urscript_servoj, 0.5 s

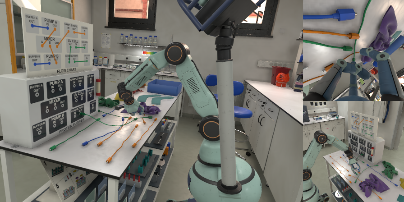R joints 5 17 107 -52 58 123, 429 -208 40, -5 -68 -73, -4 -73 68, 38, tips 0 28 102, 23 13 146, -23 13 146. Torso joints 145. Base. Camera 10 928 455, 27 -93 -25, -95 -29 8
servoj([0.0838, 0.2888, 1.8726, -0.9131, 1.0050, 2.1502])
rq_move(186)
set_thumb([0.000, 0.028, 0.102])
set_index([0.023, 0.013, 0.146])
set_middle([-0.023, 0.013, 0.146])
set_torso([0.145])
set_base([0.000, 0.000, 0.0000])

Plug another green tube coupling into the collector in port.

servoj([0.0835, 0.2884, 1.8698, -0.9107, 1.0096, 2.1469])
rq_move(200)
set_index([0.018, 0.010, 0.146])
set_middle([-0.018, 0.010, 0.146])
